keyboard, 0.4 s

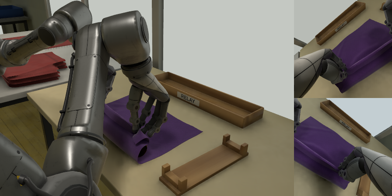R -25 331 559, -27 94 -20, 75 34 56, 0, tips 18 44 133, 26 58 137, 7 61 136, -11 66 133. L -157 330 732, -27 94 -20, -76 -34 -56, 0, tips 18 -45 133, 26 -60 136, 6 -61 135, -12 -65 133. Base. Camera 390, -1 42 91, 100 2 0

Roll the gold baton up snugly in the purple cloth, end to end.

R> d6 r5 w8 l1 z63 thumb -1 -16 -1 index -1 16 -1 middle -1 11 -2 ring 0 8 -2 L> d10 r6 w4 z62 thumb -1 15 -1 index -3 -15 -2 middle 0 -13 -2 ring 0 -12 -2
